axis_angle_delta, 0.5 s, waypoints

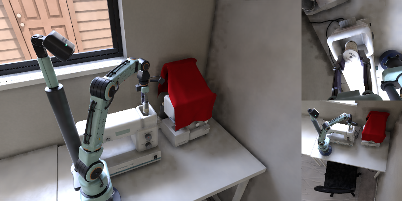R 300 235 333, 0 0 -100, 0 -100 0, 30. Camera 52 -485 860, 30 77 -56, 93 -37 -2

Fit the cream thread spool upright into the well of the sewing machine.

position: 0.0 0.0 -4.7; rotation: 0.09 -0.02 -1.00 0.3; gripper: 1.9
